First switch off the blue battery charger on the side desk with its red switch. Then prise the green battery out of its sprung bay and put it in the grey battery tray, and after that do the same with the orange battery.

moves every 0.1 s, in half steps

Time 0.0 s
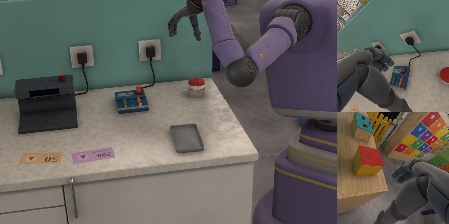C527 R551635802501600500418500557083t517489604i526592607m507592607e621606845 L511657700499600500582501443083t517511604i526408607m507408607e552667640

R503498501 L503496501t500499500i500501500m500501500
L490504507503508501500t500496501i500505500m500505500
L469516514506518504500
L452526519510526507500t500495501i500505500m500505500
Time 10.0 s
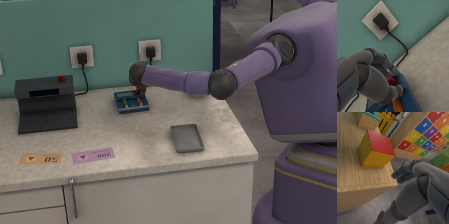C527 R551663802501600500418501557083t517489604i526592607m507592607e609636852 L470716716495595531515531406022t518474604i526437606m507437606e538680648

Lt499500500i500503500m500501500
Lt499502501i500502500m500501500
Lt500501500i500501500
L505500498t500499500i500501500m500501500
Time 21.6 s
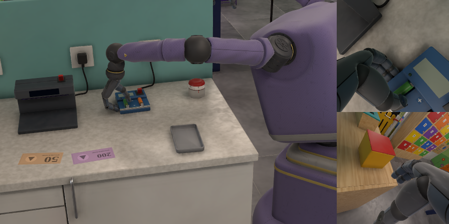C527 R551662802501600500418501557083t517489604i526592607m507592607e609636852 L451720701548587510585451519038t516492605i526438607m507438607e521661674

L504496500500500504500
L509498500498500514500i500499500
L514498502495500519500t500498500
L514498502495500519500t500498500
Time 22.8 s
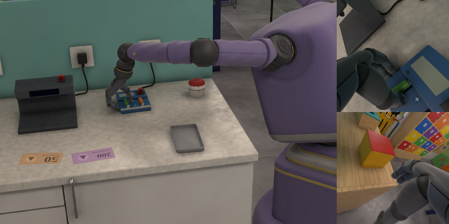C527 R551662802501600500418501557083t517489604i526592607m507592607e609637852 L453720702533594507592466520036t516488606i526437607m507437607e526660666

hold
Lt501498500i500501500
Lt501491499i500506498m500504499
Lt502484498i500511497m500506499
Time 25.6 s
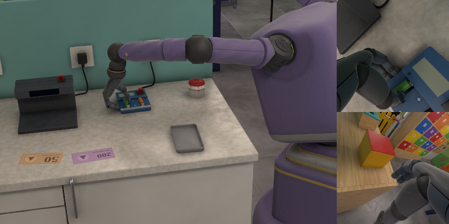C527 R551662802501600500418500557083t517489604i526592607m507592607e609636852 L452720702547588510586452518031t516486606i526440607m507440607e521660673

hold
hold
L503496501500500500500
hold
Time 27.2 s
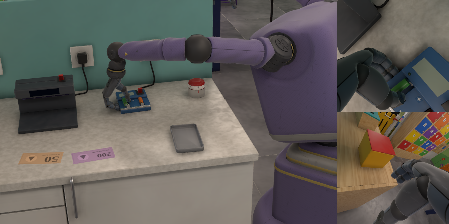C527 R551663802501600500418501557083t517489604i526592607m507592607e609637852 L452720702547587510585452519035t515488605i526437606m507437606e521660674

hold
Lt501499500i500498500m500498500
Lt501498500
L506498499498500505500t501497500
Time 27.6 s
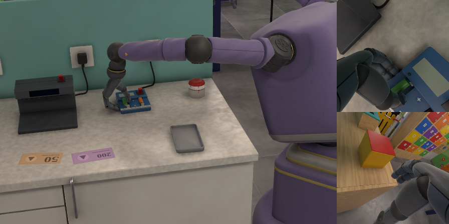C527 R551662802501600500418501557083t517489604i526592607m507592607e609636852 L452719702547588510586452519037t516487605i526435606m507435606e521660673

L511502500498500514500
L513504501495500519500
L514504502495500519500
L511502504498500514500
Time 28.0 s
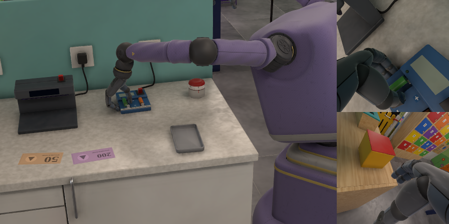C527 R551662802501600500418500557083t517489604i526592607m507592607e609636852 L453720702535593508591464520036t516486605i526434606m507434606e525660667

hold
Lt501495500i500505500m500505500
L506504499
Li500499500m500499500
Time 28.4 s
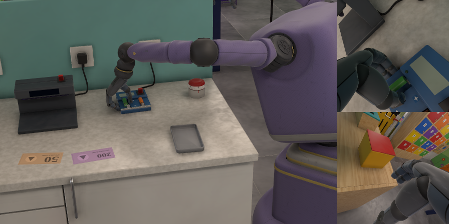C527 R551663802501600500418501557083t517489604i526592607m507592607e609637852 L453720702534594508592465520035t516486605i526436607m507436607e526660666

Lm500499500
hold
Lt501499500i500501500
Lt501492499i500506499m500503499
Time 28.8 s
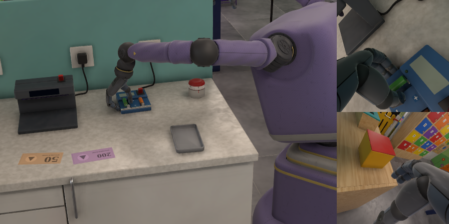C527 R551663802501600500418501557083t517489604i526592607m507592607e609637852 L453720702534594508592465520036t516486605i526434607m507434607e526660666

Lt502485498i500510498m500506499
Lt502480496i500513496m500507498
hold
Lt502480496i500513497m500507499
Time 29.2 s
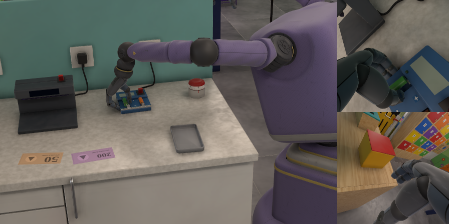C527 R551662802501600500418500557083t517489604i526592607m507592607e609637852 L453720702534594508592465520029t516482605i526437606m507437606e526660666

Li500513497m500507499
hold
Lt502483496i500514496m500508498
L505508498497500499500
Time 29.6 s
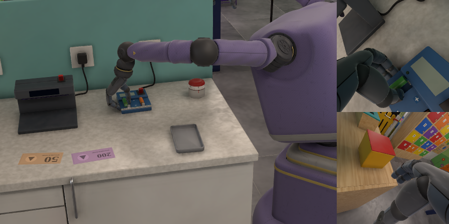C527 R551663802501600500418500557083t517489604i526592607m507592607e609637852 L453720702534594508592465520026t516480605i526439606m507439606e526660666

L505508498500500496500
L504508498500500491500t502482496m500507498
L504506498500500491500
L502502499500500491500t501488497m500504499
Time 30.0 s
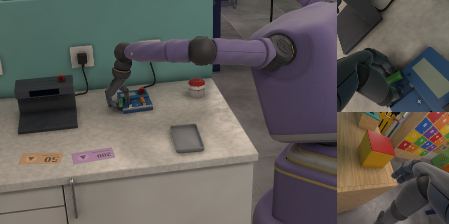C527 R551663802501600500418501557083t517489604i526592607m507592607e609637852 L453720702540591509589459520017t516475605i526443605m507443605e524660668

L502500499502500490500t501493499i500505499m500502500
L502500499500500491500t500498500i500502500m500500501
L504500498500500496500
L504500500m500499500
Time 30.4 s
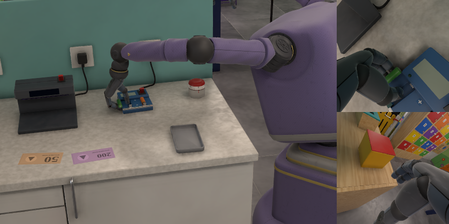C527 R551663802501600500418501557083t517489604i526592607m507592607e609637852 L453720702544589510587455519018t516477605i526443606m507443606e523660671

Lt500498500i500501500
Lt500499500i500499500
L506498499499500507500t500497499i500501500
L511492500495500519500t500496499i500502500
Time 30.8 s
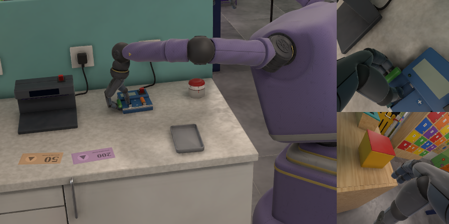C527 R551663802501600500418501557083t517489604i526592607m507592607e609636852 L453720702541591509589458520019t516477605i526442606m507442606e523660670

L513488501492500527500t500494499i500504499m500502500
L514488502494500531500t500496499
L512488503494502531500
L512490503494502531500t500497499i500504499m500502500
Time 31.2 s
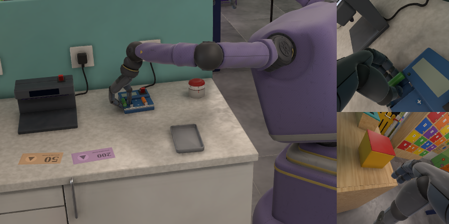C527 R551662802501600500418501557083t517489604i526592607m507592607e609636852 L454719702522597505595477521016t516475605i526443606m507443606e529661661

L512490503494500531500
L512490501493500529500t501497500
L510492502494500522500t501499500
L507496501497500512500t500503501i500499500m500499500
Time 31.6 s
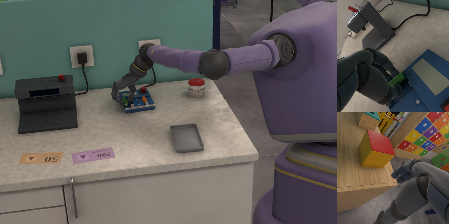C527 R551662802501600500418501557083t517489604i526592607m507592607e609637852 L455718703501600500598499522013t517473604i526445606m507445606e533666655

L504496500t500504501i500499501m500498501
Li500498501
Lt501496499i500503499m500501500
Lt500496500i500505500m500505500
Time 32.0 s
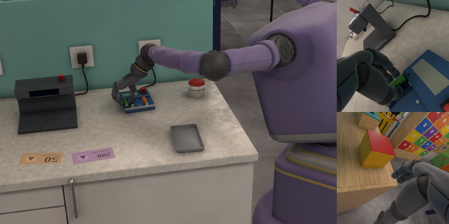C527 R551662802501600500418501557083t517489604i526592607m507592607e609637852 L455718703500600500598500521016t517475605i526444606m507444606e533667654

hold
Lt500502500i500499500m500502500
Lt501493498i500504498m500502499
L504488500t502483494i500510495m500505497
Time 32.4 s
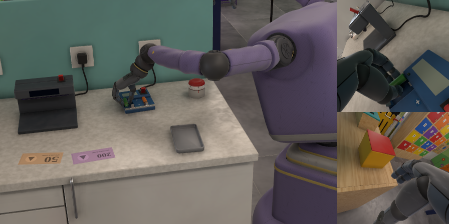C527 R551663802501600500418501557083t517489604i526592607m507592607e609637852 L455718703500600500598500521010t517473605i526447606m507447606e533666654

L503462501t503477491i500515493m500508497
L504436498t502479492
L511426486i500515493m500508497
L522436471
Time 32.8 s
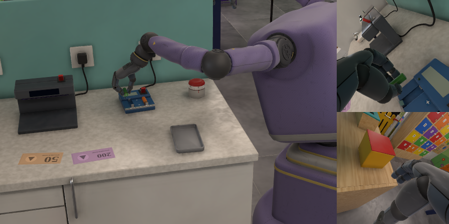C527 R551662802501600500418501557083t517489604i526592607m507592607e609636852 L457706701500600500598500521008t517471605i526447606m507447606e535665653

L538462453499500503500
L548484441499502503500e526624465
L557496431
L566500416
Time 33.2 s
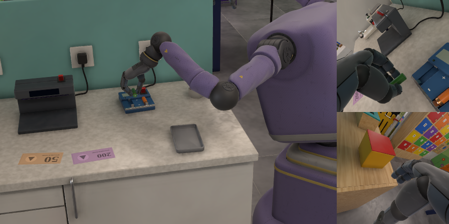C527 R551663802501600500418501557083t517489604i526592607m507592607e609637852 L467703688500600501598500520008t517471605i526447606m507447606e541689647

L569498415498500501500
L570500412
L572502411e554564494
L571502414497502499500e565536480
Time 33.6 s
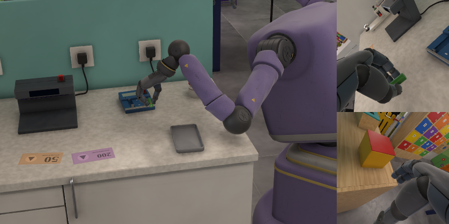C527 R551662802501600500418501557083t517489604i526592607m507592607e609637852 L481704670499600501598501520008t517471605i526447606m507447606e551711647

L569500415e574514470
L501494497500500500500
L503492497
hold
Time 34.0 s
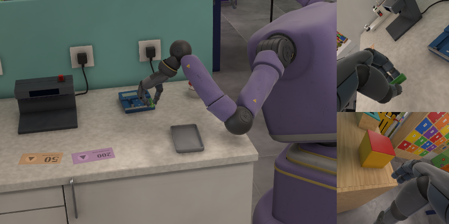C527 R551663801501600500418501557083t517489604i526592607m507592607e609637852 L481704670499600501598500520008t517471605i526447606m507447606e552711646

hold
L503496501
hold
Le508484488
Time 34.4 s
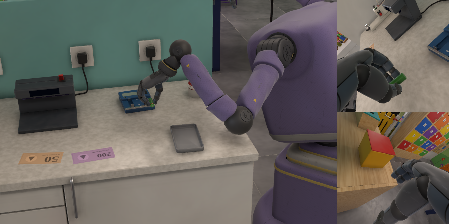C527 R551663802501600500418501557083t517489604i526592607m507592607e609637852 L481704670499600501598500520008t517471605i526447606m507447606e552711646

Le513476481
Le516470478
L503496501e515470480
Le515468480
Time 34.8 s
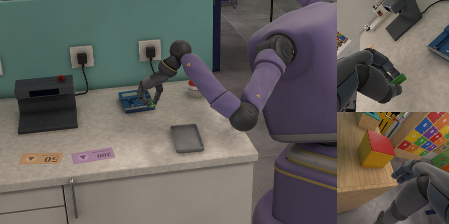C527 R551662802501600500418501557083t517489604i526592607m507592607e609637852 L481704670499600501598501520008t517471605i526447606m507447606e555706642

L503496501e512470484
Le510474487
L503496503e510472487
Le510470487
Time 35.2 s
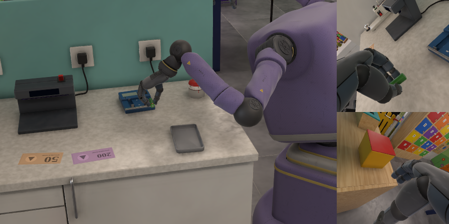C527 R551663802501600500418501557083t517489604i526592607m507592607e609637852 L481704670499600501598501520008t517471605i526447606m507447606e558700639

Le511468486
L503498501e509470490
L503498501e506474493
Le506474493
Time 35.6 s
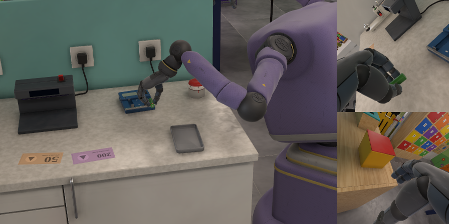C527 R551662802501600500418500557083t517489604i526592607m507592607e609636852 L481704670499600501598501520008t517471605i526447606m507447606e561695636

Le509468490
Le507472490
hold
Le497490499
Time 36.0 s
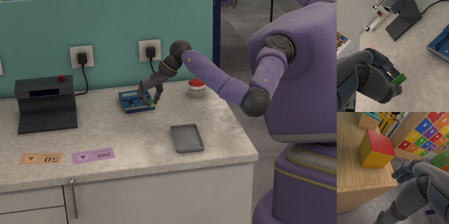C527 R551662802501600500418501557083t517489604i526592607m507592607e609637852 L481704670499600501598501520008t517471605i526447606m507447606e563690635

hold
L503498501
hold
hold
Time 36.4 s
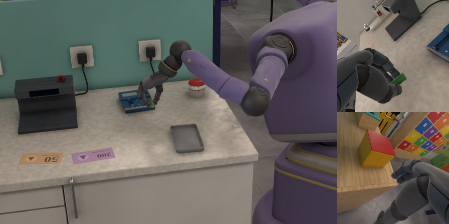C527 R551663802501600500418501557083t517489604i526592607m507592607e609636852 L481704670499600500598501520008t517471605i526447606m507447606e563689635

L522496475500498500500
L541498449500496500500e541532493
L557500431500494500500
L565500423500494500500
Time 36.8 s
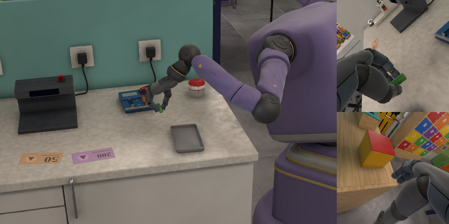C527 R551663802501600500418501557083t517489604i526592607m507592607e609637852 L490705659499600501597501523008t517471605i526447606m507447606e571695633

L568500417499494498500
L568502415499494498500e571522497
L565504419499494498500
L563506424498492501500
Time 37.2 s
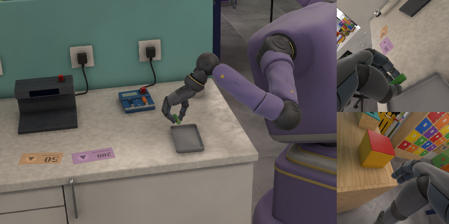C527 R551663802501600500418501557083t517489604i526592607m507592607e609637852 L504707641500600501596500527008t517471605i526447606m507447606e587701633

L548522441
L531538462500498500500
L516546482
L508544494
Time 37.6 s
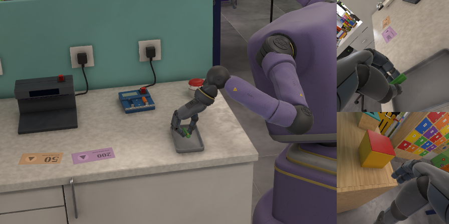C527 R551663802501600500418501557083t517489604i526592607m507592607e609637852 L509716634500600501596500529008t517471605i526447606m507447606e597706635

L504526500
L503506501
hold
hold
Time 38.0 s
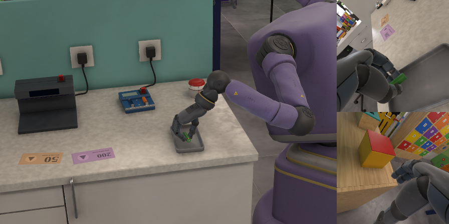C527 R551663802501600500418501557083t517489604i526592607m507592607e609637852 L509718634500600501596500529008t517471605i526447606m507447606e598708636

L503498501
L504502505
L507504506
L507506506
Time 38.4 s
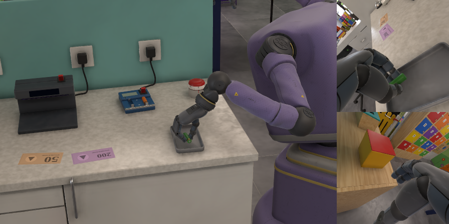C527 R551663802501600500418501557083t517489604i526592607m507592607e609637852 L510719635500600501596500529008t517471605i526447606m507447606e599708636

L507506506
L505506507
L504506505
L503508501
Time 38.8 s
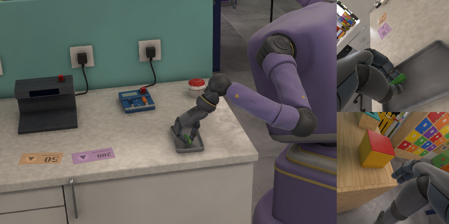C527 R551663802501600500418501557083t517489604i526592607m507592607e609637852 L511722636500600501596500529008t517471605i526447606m507447606e600710637

L503508501
L504508500
L504508500
L502508499
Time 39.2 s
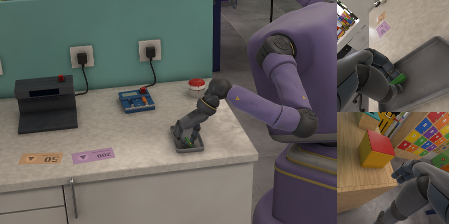C527 R551663802501600500418501557083t517489604i526592607m507592607e609637852 L511724636500600501596500529008t517471605i526447606m507447606e601711637

L500506500
L503496501
hold
hold
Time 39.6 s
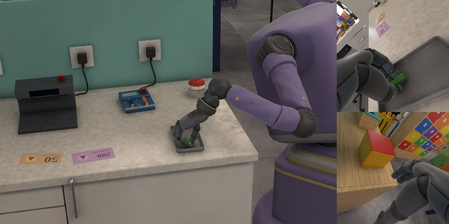C527 R551663802501600500418501557083t517489604i526592607m507592607e609637852 L511724636500600501596500529008t517471605i526447606m507447606e601711637

hold
hold
hold
L502496499t502486495i500510496m500505498
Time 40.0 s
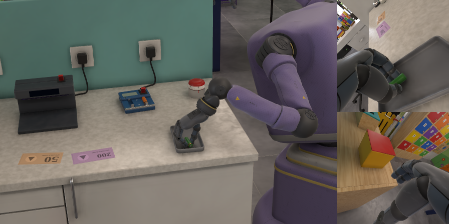C527 R551663802501600500418501557083t517489604i526592607m507592607e609637852 L511724636500600501596500529008t517471605i526447606m507447606e601711637

Lt500497499i500502499m500501500
Lt500502500i500498500m500498500
L501490502t500503500i500496500m500496500
L501466502t500506500i500494500m500494500
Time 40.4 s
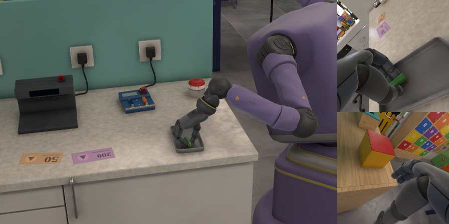C527 R551663802501600500418501557083t517489604i526592607m507592607e609637852 L511723636500600501596500529014t517474605i526444606m507444606e601711637

L499442507t500503500i500498500m500498500
L491438528499500503500t500511500i500490500m500490500
L478448554498500505500t500518500i500483500m500483500
L464468577497500508500
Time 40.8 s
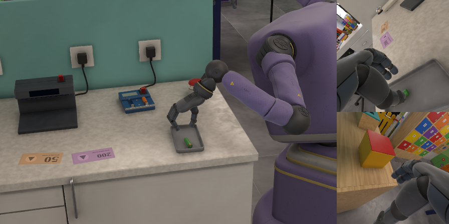C527 R551662802501600500418500557083t517489604i526592607m507592607e609637852 L507711643497600499596503529042t517488605i526430606m507430606e595706635

L456484594498502510500t500510500
L455492601499502512500i500497500m500497500
L454492603497502512500
L454492603497502512500e422462497
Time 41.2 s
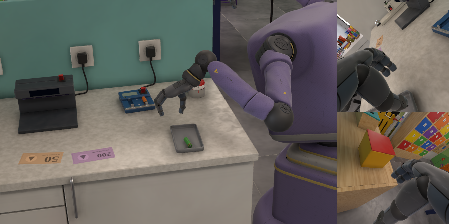C527 R551663802501600500418500557083t517489604i526592607m507592607e609637852 L496709665489599497595512528054t517494605i526425606m507425606e581703634

L454492603499502512500
L454494603498502510500
L454492603498502510500
L455492601499500512500
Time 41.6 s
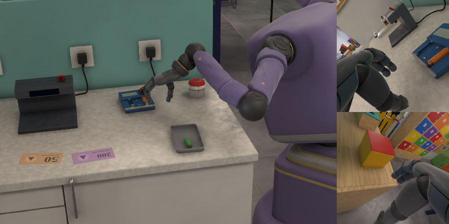C527 R551663802501600500418500557083t517489604i526592607m507592607e609637852 L485708687481598494594519527054t517494605i526425606m507425606e562694636

L456492598499500512500
L460500592498502510500
L466510576498502510500
L480526548
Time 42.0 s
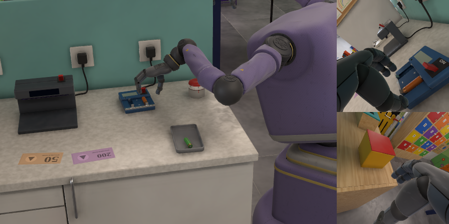C527 R551663802501600500418500557083t517489604i526592607m507592607e609637852 L476709705474596492593527526054t517494605i526425606m507425606e543683644

L493536523
L499526507
hold
hold
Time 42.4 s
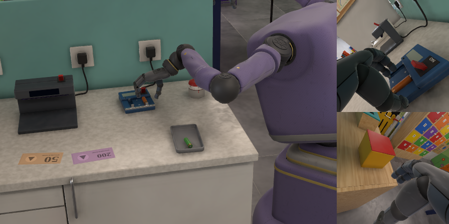C527 R551662802501600500418500557083t517489604i526592607m507592607e609637852 L475714707474596493593527526054t517494605i526425606m507425606e541682646

hold
L502510499
L500526500500498500500
L500530500
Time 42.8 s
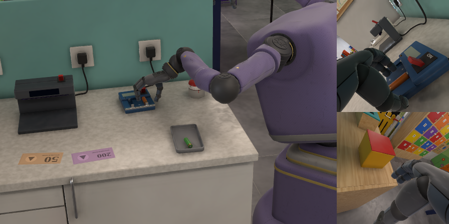C527 R551663802501600500418500557083t517489604i526592607m507592607e609637852 L475718707474596492592527526054t517494605i526425606m507425606e541683646

L502524499t500492500i500506500m500506500
L504512498t500486500i500512500m500512500
L504504500499500503500t500487500i500512500m500512500
L503506501497500503500t500501500i500512500m500512500
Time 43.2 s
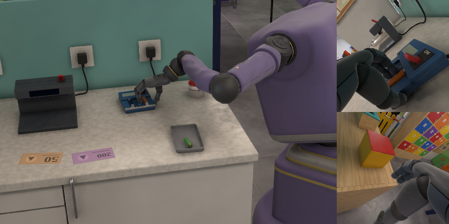C527 R552662802501600500418500557083t517489604i526592607m507592607e609637852 L475720707471595492592530526041t516488606i526432607m507432607e541683646

L499506498498500505500i500512500m500512500
L501506497500500504500
L502508499499500503500t501488499i500505498m500502499
Lt502476497i500510496m500504498
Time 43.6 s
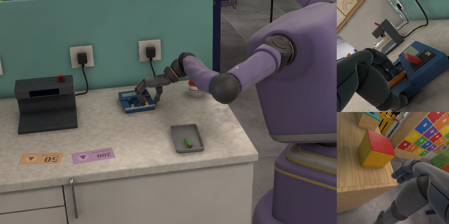C527 R551663802501600500418501557083t517489604i526592607m507592607e609637852 L474720707466594490590535526038t516490605i526437607m507437607e541683646

Lt503469494i500515494m500507497
hold
Lt502473493i500518494m500510498
Li500519494m500511498
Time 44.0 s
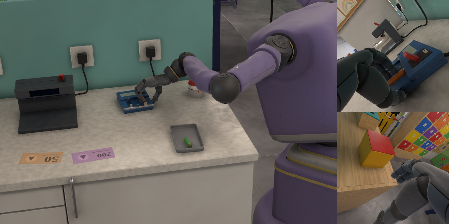C527 R551663802501600500418501557083t517489604i526592607m507592607e609637852 L474720707466594490590535526030t517484606i526438606m507438606e541683646

Lt502473492
L503506497499500503500
L505506498497500508500
L505504498496498511500
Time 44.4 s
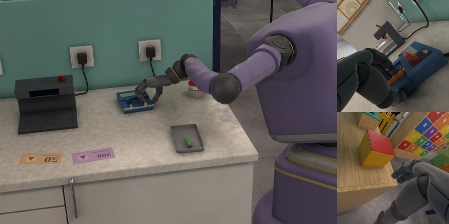C527 R551663802501600500418501557083t517489604i526592607m507592607e609637852 L474720707462592489588540525030t517483605i526438607m507438607e541683646

L505502498497498512500
L504502498497500512500i500520492m500511496
L504502498497500512500
L504502498497500508500m500512496
